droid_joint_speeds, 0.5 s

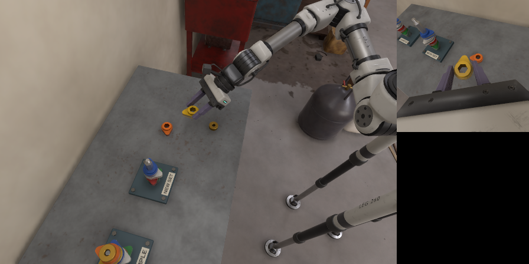R joints 53 107 -96 125 -98 28 25, 718 207 149, 40 64 -66, 85 -53 1, 43. Torso joints 598. Base. Camera 448 601 753, 29 -46 -84, -82 -58 4

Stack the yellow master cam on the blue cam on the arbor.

[-0.55, -0.17, 0.21, -0.47, 0.73, 0.29, -0.91, 0.70, 0.000, 0.000, 0.000, 0.000]
